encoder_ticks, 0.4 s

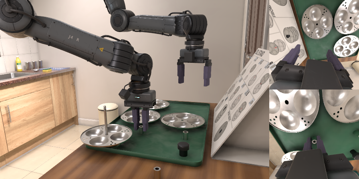R joints 2 8 -37 75 -24 -70 -29, 334 -71 29, 0 0 -100, 100 -3 0, 21. L joints 16 -1 -10 72 -45 -88 -58, 487 119 151, 0 0 -100, -92 38 0, 94. Torso joints 696. Base. Camera 547 -708 308, -33 92 -22, 94 33 -4
2076,2143,1628,2897,1773,1255,1722,21,2234,2033,1929,2866,1541,1052,1393,94,696,0,0,2048

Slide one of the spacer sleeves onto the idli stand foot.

2067,2146,1638,2918,1765,1242,1724,0,2234,2033,1929,2866,1541,1052,1393,94,697,0,0,2048
